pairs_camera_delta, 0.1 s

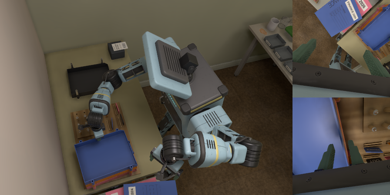R -284 227 1557, -9 55 83, -38 -79 48, 32. L 72 284 1074, -9 55 83, -78 -56 28, 110. Base. Camera 1611, 8 -55 -83

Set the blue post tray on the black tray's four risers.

R: position x=-3 y=+13 z=+25 | L: position x=+0 y=+0 z=+0 | base forward=+0 left=+0 turn_left=+0.0
